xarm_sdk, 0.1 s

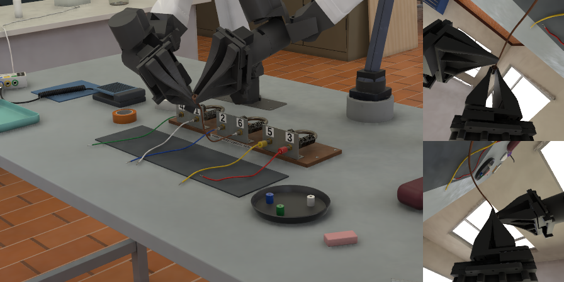R 431 -103 934, 24 96 -15, -80 28 54, 0. L 442 -85 955, 95 -19 -27, 7 92 -39, 11. Camera 1302 758 1293, -68 -65 -33, -68 73 -4
right.set_servo_cartesian([431.2, -103.4, 934.1, 105.8, 56.2, 179.4])
right.set_gripper_position(0)
left.set_servo_cartesian([442.4, -85.0, 955.2, -124.1, 61.7, -132.0])
left.set_gripper_position(122)

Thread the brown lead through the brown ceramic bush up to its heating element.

right.set_servo_cartesian([432.3, -102.7, 938.8, 104.5, 58.1, 179.1])
left.set_servo_cartesian([444.8, -82.9, 959.2, -122.8, 62.8, -130.1])
left.set_gripper_position(89)
